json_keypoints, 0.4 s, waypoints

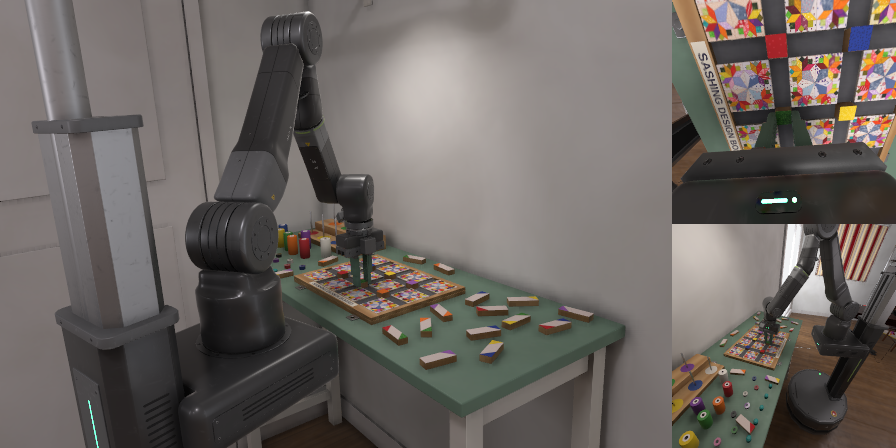R 487 80 30, 0 0 -100, 96 -28 0, 21. Base. Camera -456 -707 478, 72 66 -24, 66 -75 -6
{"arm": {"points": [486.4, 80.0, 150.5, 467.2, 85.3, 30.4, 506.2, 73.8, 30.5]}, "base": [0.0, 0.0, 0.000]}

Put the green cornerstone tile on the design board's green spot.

{"arm": {"points": [486.6, 79.2, 150.8, 461.2, 86.3, 30.7, 512.7, 71.2, 31.0]}, "base": [0.2, 0.1, 0.000]}
